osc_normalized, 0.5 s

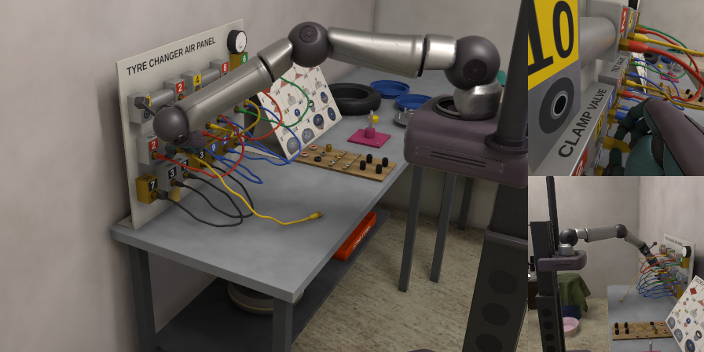R 701 220 991, 50 -18 -85, -6 -98 17, 2, tips 16 34 106, 18 57 108, 6 45 63, -10 43 55, -22 42 50. Base. Camera -172 1310 1616, 44 -78 -45, -87 -50 1

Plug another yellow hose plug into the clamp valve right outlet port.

[0.097, 0.010, 0.007, 0.000, 0.000, 0.000, 1.00, 0.003, 0.034, -0.022, 0.006, -0.037, -0.020, 0.000, 0.000, 0.000, 0.000, 0.000, 0.000, 0.000, 0.000, 0.000, -0.002, 0.000, 0.000]
